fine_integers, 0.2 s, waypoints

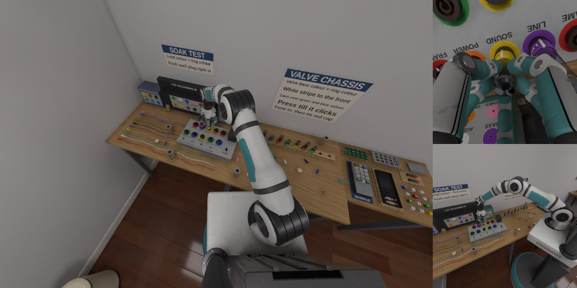R 706 226 116, 0 0 -100, 100 -5 0, 21, tips 0 -19 146, 18 -6 146, 11 15 145, -11 14 146, -18 -5 146. Base. Camera 13 187 901, 55 -1 -84, -2 -100 0
70589,22577,11634,-22766,-21643,14,2071,0,-1894,14577,1781,-615,14617,1068,1498,14542,-1052,1428,14589,-1767,-541,14623,0,0,0

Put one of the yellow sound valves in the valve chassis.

70573,22604,11809,-22768,-21644,4,567,0,-473,13891,-296,210,13358,-81,-122,13450,180,-322,13367,362,113,13339,-4,4,1
